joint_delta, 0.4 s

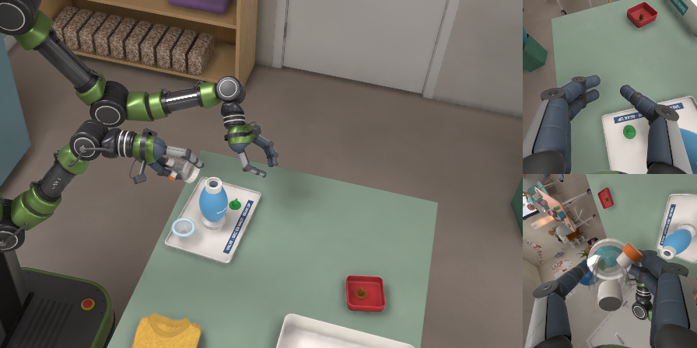R joints -25 9 134 -26 -54 -145, 602 -33 1235, 77 27 -58, -64 21 -74, 48, tips 0 -34 145, 12 33 147, -12 30 146. L joints 13 27 79 52 -92 43, 744 234 1011, 71 -19 -67, -38 -92 -14, 28, tips 0 23 145, 12 -22 146, -12 -22 146. Torso joints 688. Base. Camera 954 -1142 2414, -11 69 -72, 98 21 5

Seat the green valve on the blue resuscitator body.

R500500500500500500485t500518496i500480495m500489497 L536478448508394266499t500500500i500499500m500500500 B500500500
